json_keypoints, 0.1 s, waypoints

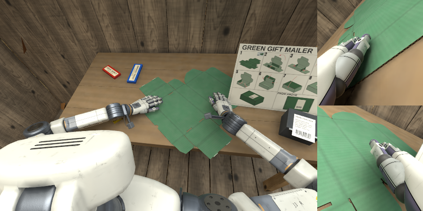R 571 -279 785, 28 24 -93, 96 -8 27, 30, tips 55 104 74, 27 143 97, 4 153 102, -18 145 97, -36 122 86. L 550 67 756, 23 -22 -95, -66 68 -32, 30, tips 55 -104 74, 27 -144 96, 5 -154 102, -18 -145 97, -40 -123 85. Base. Camera 44 -145 1533, 58 17 -80, 15 -98 -10
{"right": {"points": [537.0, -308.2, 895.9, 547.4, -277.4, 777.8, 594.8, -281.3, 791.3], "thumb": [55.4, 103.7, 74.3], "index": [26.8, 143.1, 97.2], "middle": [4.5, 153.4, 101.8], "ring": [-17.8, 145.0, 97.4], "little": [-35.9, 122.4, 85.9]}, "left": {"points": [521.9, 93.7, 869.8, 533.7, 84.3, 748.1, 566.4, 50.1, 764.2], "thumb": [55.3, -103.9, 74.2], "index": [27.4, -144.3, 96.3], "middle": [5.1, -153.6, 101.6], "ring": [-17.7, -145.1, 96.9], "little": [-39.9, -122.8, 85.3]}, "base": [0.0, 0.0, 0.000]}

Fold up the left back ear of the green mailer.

{"right": {"points": [538.3, -316.3, 896.1, 549.2, -285.0, 778.3, 595.5, -289.8, 791.2], "index": [26.8, 143.0, 97.3], "middle": [4.6, 153.1, 102.1], "ring": [-17.7, 145.1, 97.3], "little": [-45.4, 124.6, 81.8]}, "left": {"points": [528.2, 91.9, 856.4, 536.3, 83.2, 735.6, 560.4, 58.3, 744.3], "index": [26.8, -141.0, 98.9], "middle": [4.5, -128.1, 122.1], "ring": [-17.8, -144.3, 97.8], "little": [-39.7, -122.4, 84.8]}, "base": [0.0, 0.0, -0.001]}
